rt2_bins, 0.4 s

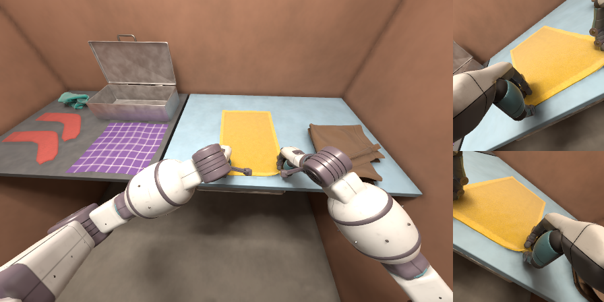R 579 -214 870, 7 0 -100, 100 6 7, 10, tips 22 46 151, 30 75 153, 6 78 153. L 573 30 872, 6 0 -100, -100 1 -6, 29, tips 22 -34 153, 30 -83 154, 6 -83 155. Base. Head 3 49. Camera 207 4 1406, 66 3 -75, 5 -100 0

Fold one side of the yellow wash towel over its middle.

0 128 127 129 128 128 128 198 128 122 129 128 131 129 128 130 129 128 128 128 128 128 128 255 129 111 123 128 139 125 128 135 126 128 128 128 128 128
